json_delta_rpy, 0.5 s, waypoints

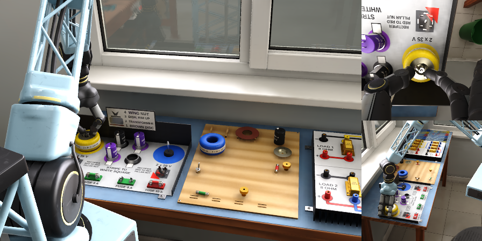R 603 410 66, -1 3 -100, -28 96 3, 19, tips 0 -26 176, 30 114 166, 0 16 177, -30 115 165. Base. Camera -294 -512 841, 73 44 -52, 49 -87 -4

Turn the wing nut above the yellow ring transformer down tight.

{"arm": {"position": {"x": -0.3, "y": 0.7, "z": -0.2}, "rotation": {"roll": -0.1, "pitch": 0.0, "yaw": -11.0}, "grip": 0.01, "thumb": {"thumb_x": 0.0, "thumb_y": 28.7, "thumb_z": -13.5}, "index": {"index_x": 0.0, "index_y": -5.0, "index_z": 3.2}, "middle": {"middle_x": 0.0, "middle_y": -35.3, "middle_z": -20.6}, "ring": {"ring_x": 0.0, "ring_y": -0.8, "ring_z": 0.8}}}
